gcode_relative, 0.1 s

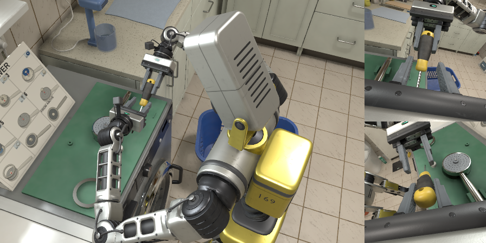R 446 -179 1011, -6 86 -51, 99 1 -11, 33. L 437 -111 1011, 8 -96 -26, -100 -9 1, 48. Base. Camera -58 604 1996, 26 -57 -78, -89 -46 3

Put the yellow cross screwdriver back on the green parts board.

T1 G91 G1 X-1.0 Y-1.1 Z-2.2 A0.9 B-1.4 C1.1 S23.0
T2 G91 G1 X0.1 Y-10.7 Z-3.6
